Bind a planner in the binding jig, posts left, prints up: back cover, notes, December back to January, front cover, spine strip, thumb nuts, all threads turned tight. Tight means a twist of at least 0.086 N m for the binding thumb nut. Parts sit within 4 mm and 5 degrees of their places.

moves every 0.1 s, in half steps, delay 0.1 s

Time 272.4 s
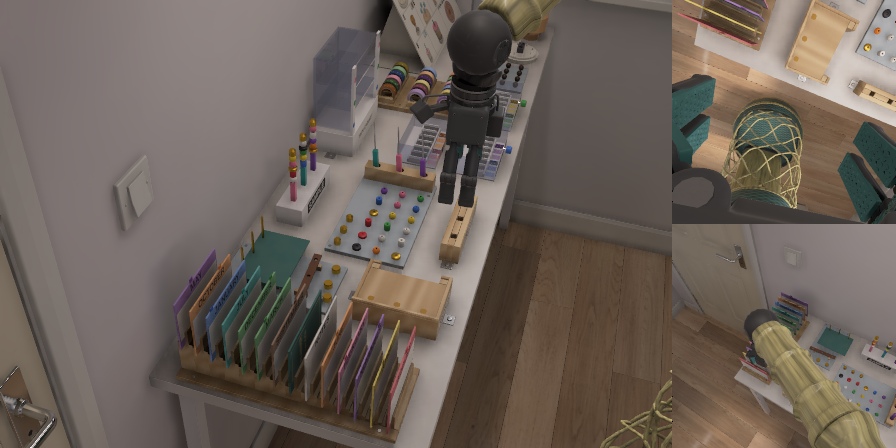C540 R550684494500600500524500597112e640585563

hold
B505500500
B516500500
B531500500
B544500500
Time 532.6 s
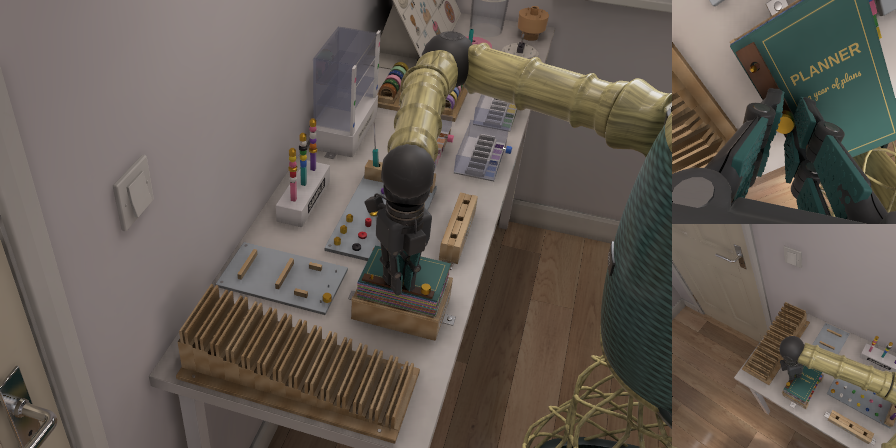C540 R531746506499600500594501535013e563700622

R500502498500512500500
hold
R500502498500504500500
R500502498500504500500
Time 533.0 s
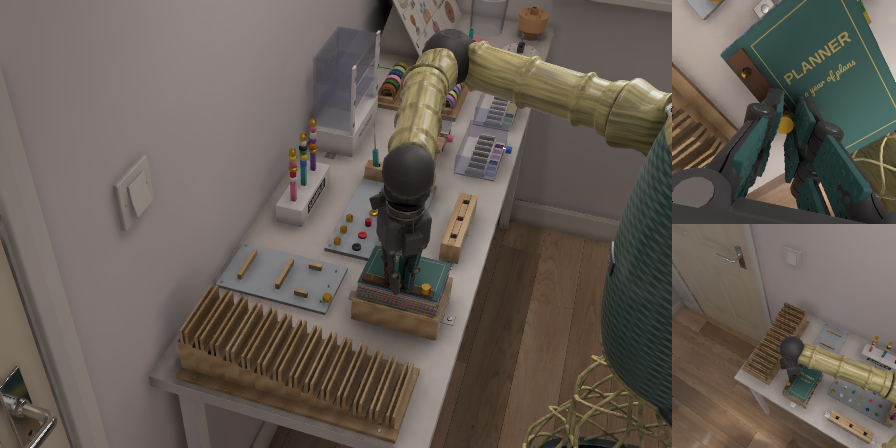C540 R531746506499600500596501528013e563699622

hold
R500502498500504500500
hold
hold
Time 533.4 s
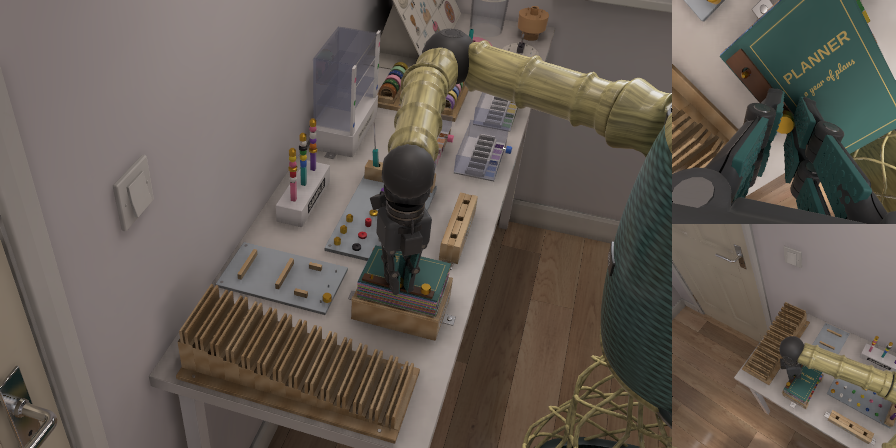C540 R531746506499600500596501527013e563699622

R500502498500502500513
hold
hold
hold
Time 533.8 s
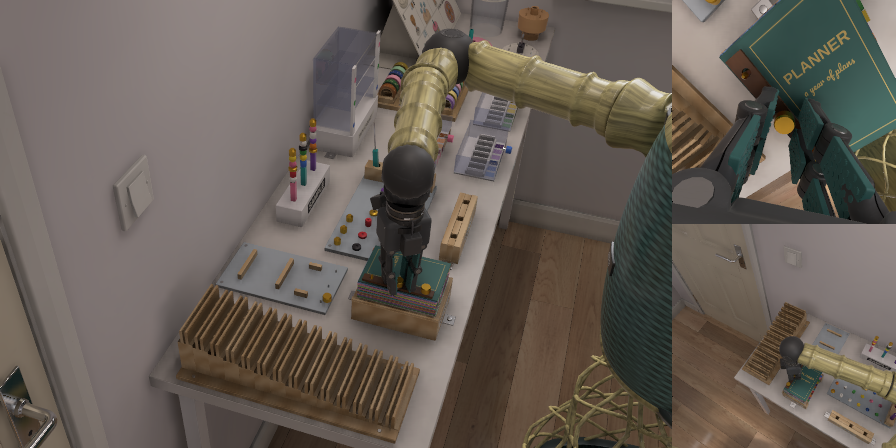C540 R531747506499600500597501526026e563699622

hold
hold
R498482500500496500507e500498502
R491468504500486500500e500490502
R465472510500458500500e500488502
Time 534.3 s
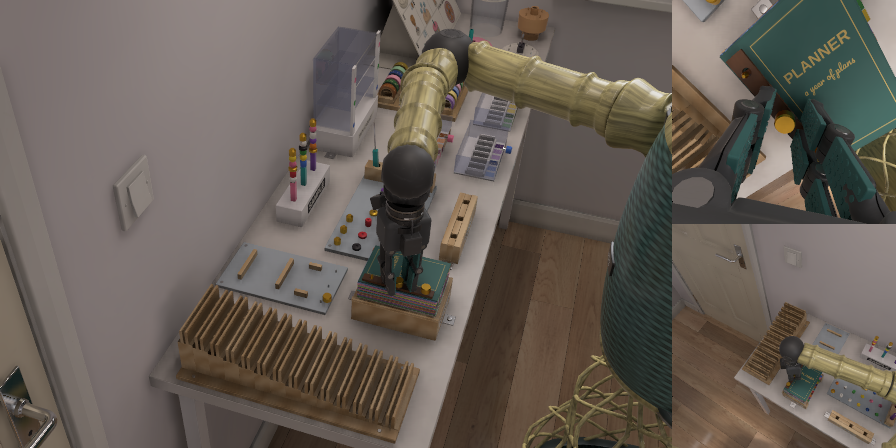C540 R531744506499600500596501528034e563698622

R442486517500430500500e498494498
R431496519500418498500e498498498
R431498521500416500500e497500497
R431494521500416502500e497498497
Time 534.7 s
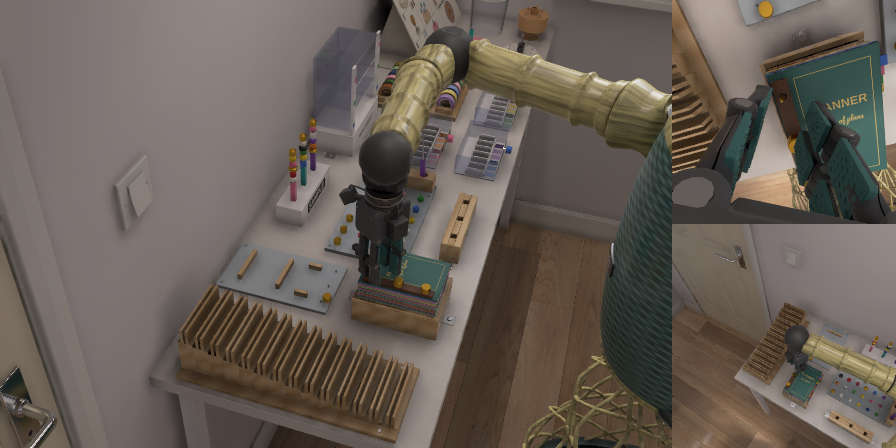C540 R518741510501600499571500571033e562697621

R437504520500414502500e495504495
R439512520500412500500e494502493
R445522518500412500500e494508493
R456534512498410502500e497514495
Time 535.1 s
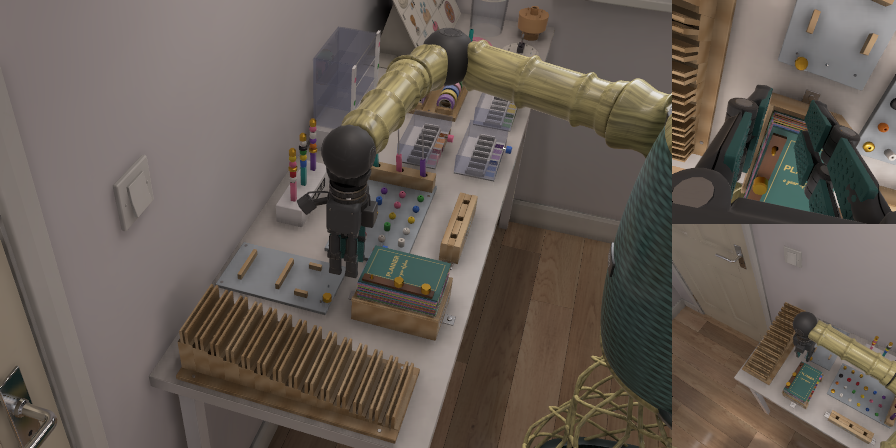C540 R505742514501600500514500599033e561698620

R469554507498406502500e500526498
R477562507498408502500e502528500
R485568505500414502500e502530500
R492554502500434502500e502524500
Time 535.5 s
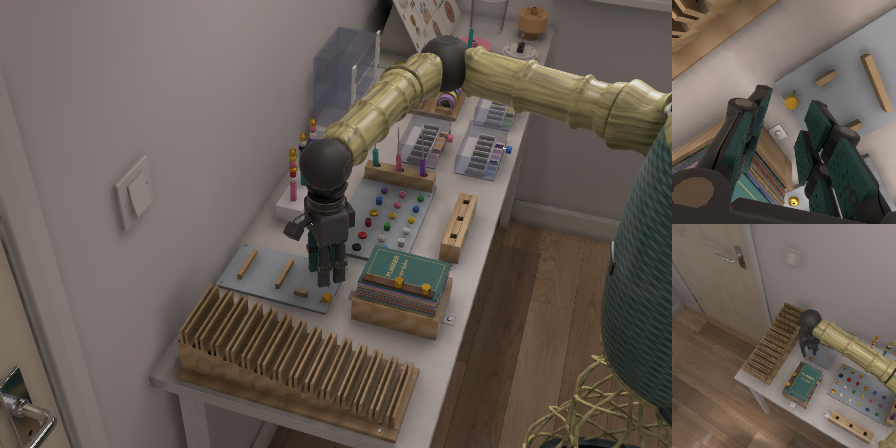C540 R498754516501600499448501586033e561704619

R496536499500458500500e499518496
R498516500500478500500
R500506500
hold
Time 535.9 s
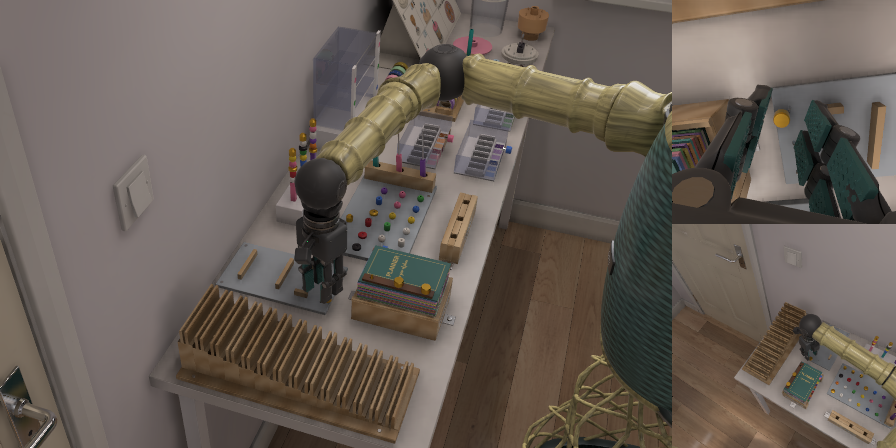C540 R497761517501600500426501568033e561706619

hold
R500514498500500502491
R500528498
R500534498
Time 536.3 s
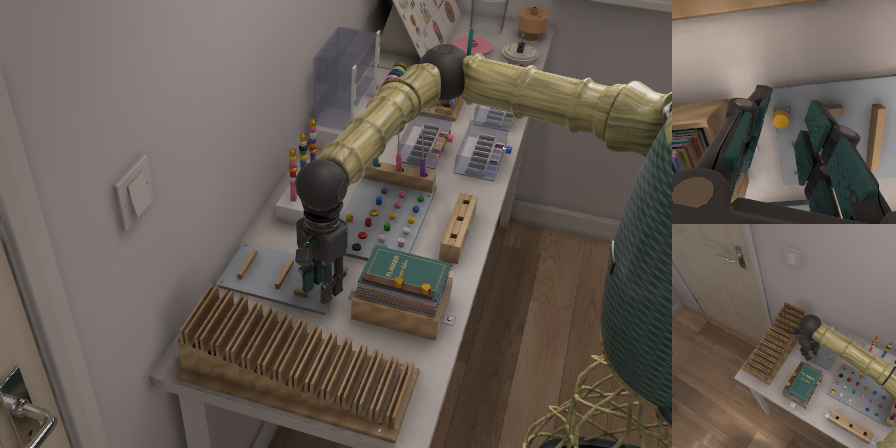C540 R497763516500600500426500568026e561707618

R500528498e502520500
R500520500
R500512500
R500504500
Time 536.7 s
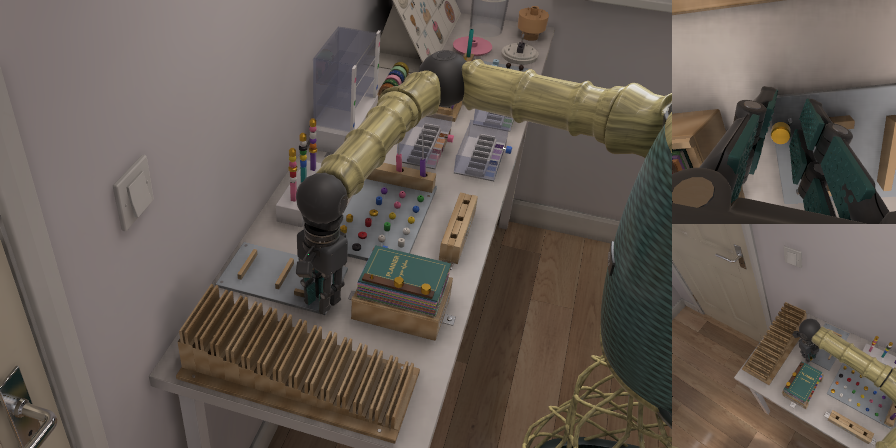C540 R497768517500600500426500568024e561710618

hold
hold
R500500500500500500476
hold
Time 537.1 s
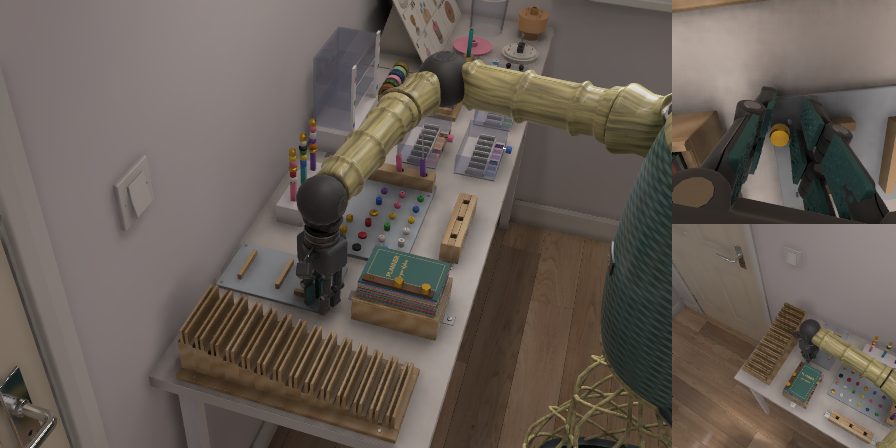C540 R497769517500600500426500568021e561710618

hold
hold
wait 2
R500486498
R502468498500498500500
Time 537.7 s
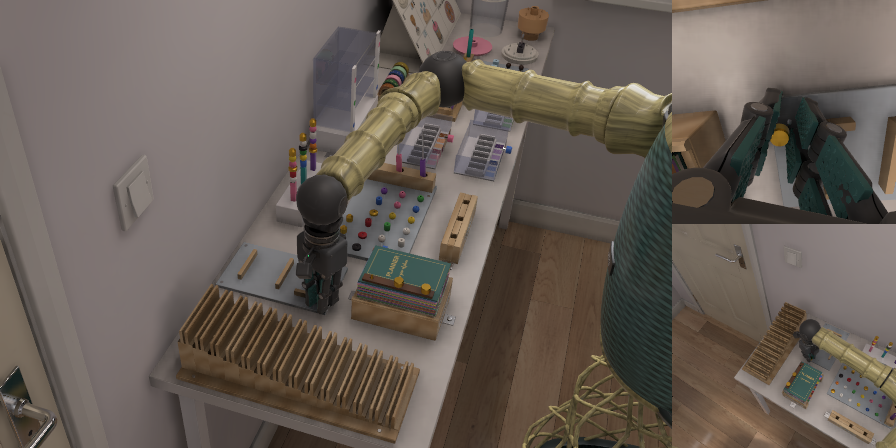C540 R497769517500600500426500568017e561709618

R503442497500488500500e498474502
R504422499500474500500e499464504
R506408499500460500500e496452501
R507404496500452500500e496450499
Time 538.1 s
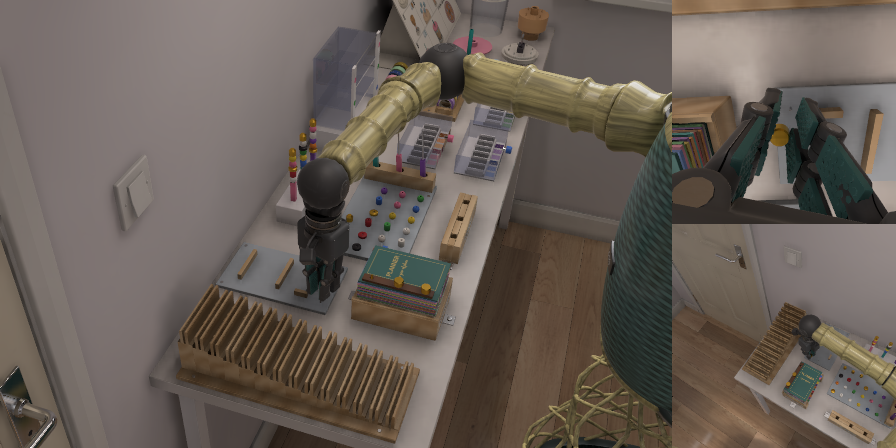C540 R498755516500600500418500557017e561701619

R511408494500448500500e498454500
R518422490500448500500e495460497
R531444483500450500500e497474497
R544470476500450500500e500486500
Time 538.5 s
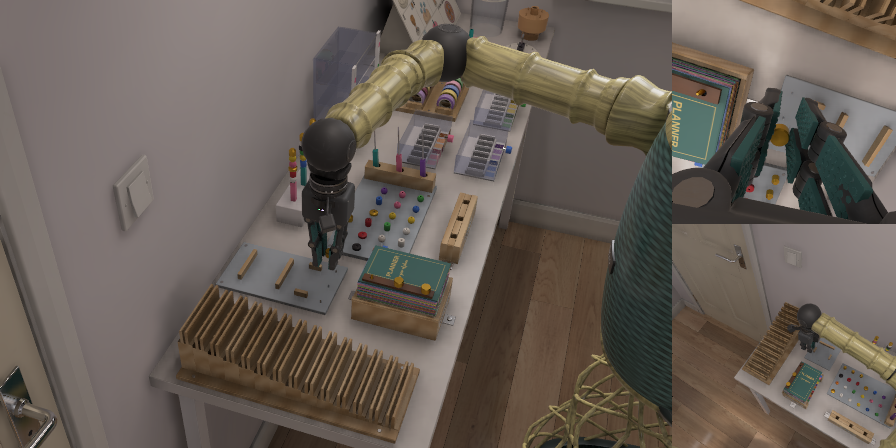C540 R501737515499600500402499522017e560693619

R557494471500448500500e498500498
R568516466502450500500e498510498
R566526467500456498500e497512495
R557526471500464498500e497514497
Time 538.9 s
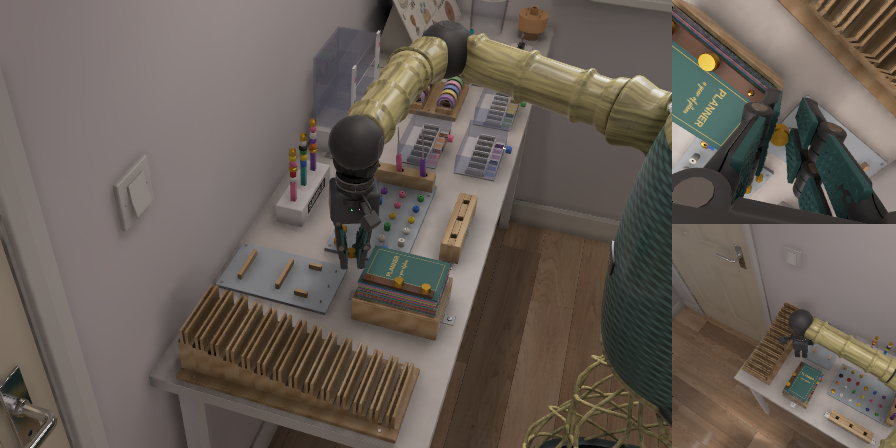C540 R514737508499600500401499485017e560694618

R539518481500476498500
R524510489500486498500
R511502494500494500500
R503502497500498500500
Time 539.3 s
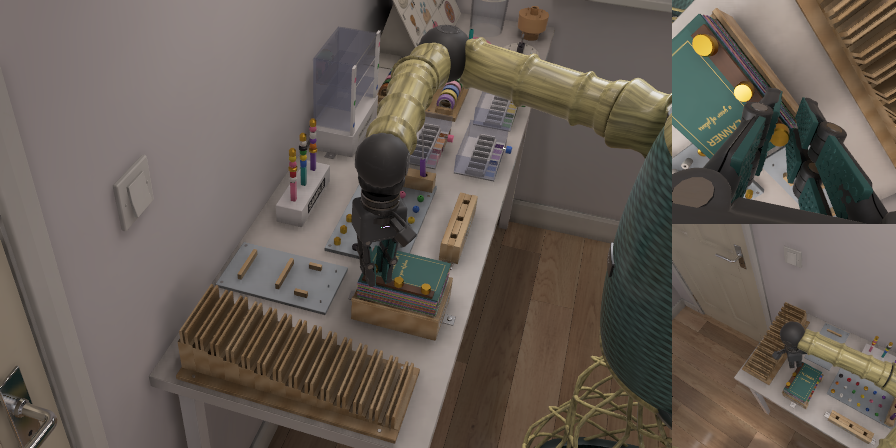C540 R521740504500600500405500469017e560695618

hold
hold
R499500504
R498502509e506508507
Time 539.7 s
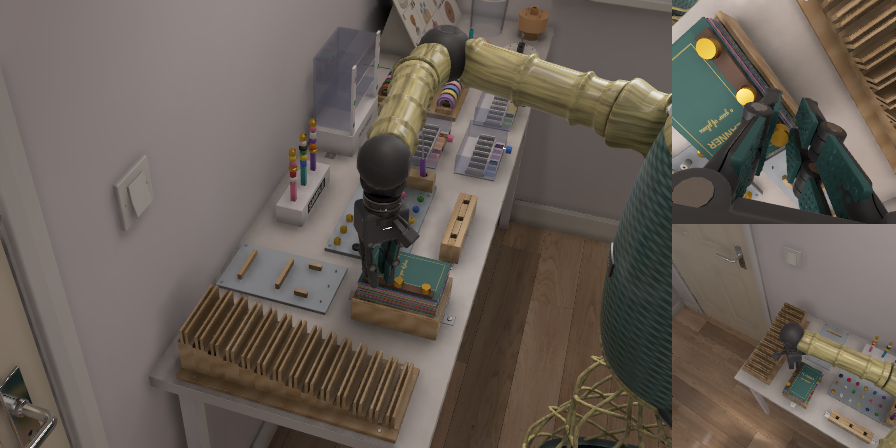C540 R521741504500600500405500468017e560695618

R494506511e506512507
R494510511
R498514509
R499510504
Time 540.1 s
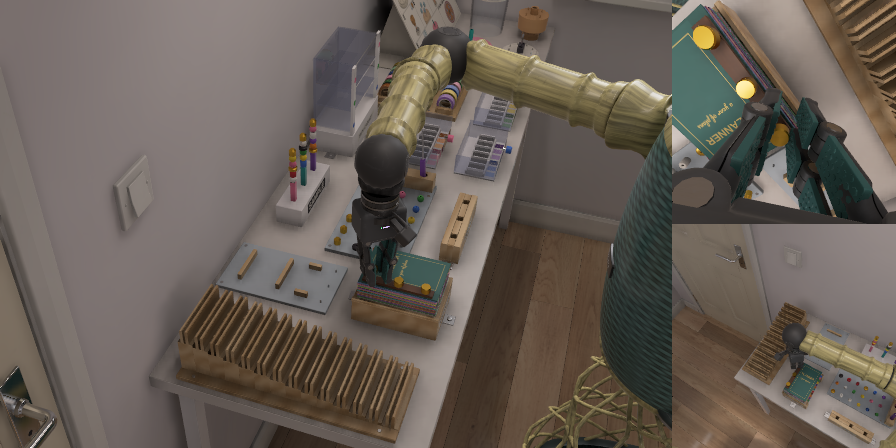C540 R520742507500600500405500469017e561697620

R502514500
R500514498
R500512500
R500508500500504500500
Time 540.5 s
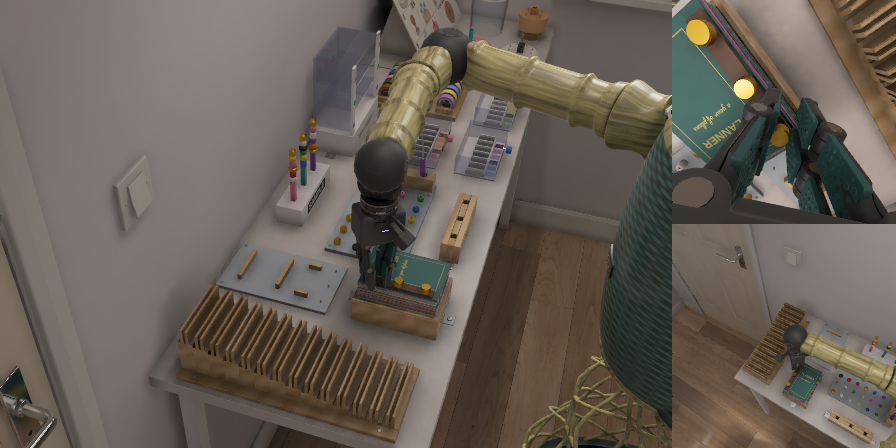C540 R520745507500600500405500468017e561698620

R498504500500528500500e502508500
R494504499500556500500
R492504500500580500500e500506500
R490504502500598500500e500510500
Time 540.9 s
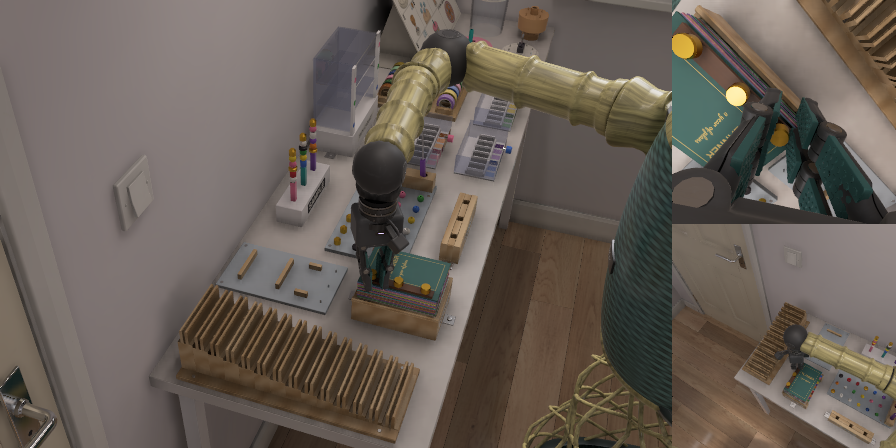C540 R519745507500600500400500496017e561698619

R489504505500606500500e500504500
R489504506500608500500e503502503
R492504508500608500500e502502502
R492504510500608500500e502502502
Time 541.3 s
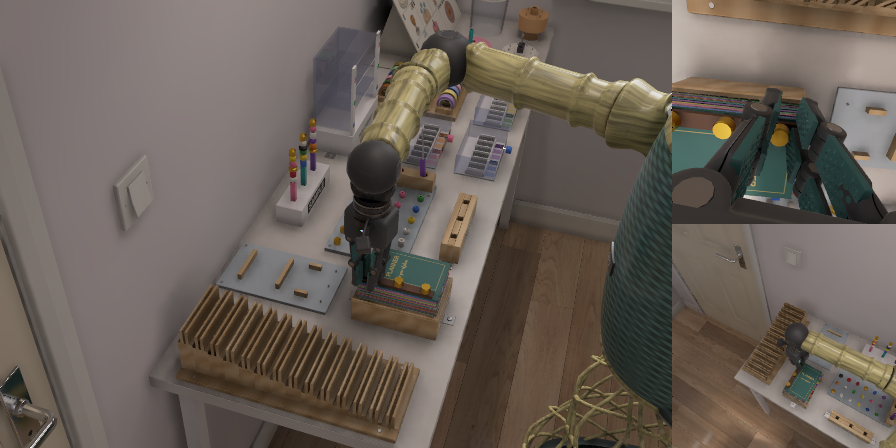C540 R517745508500600499426500567017e561699620

R494504510500606500500e506508507
R496504511500608500500e505504505
R501504512500608500500e508502508
R503504512500606500500e508504508
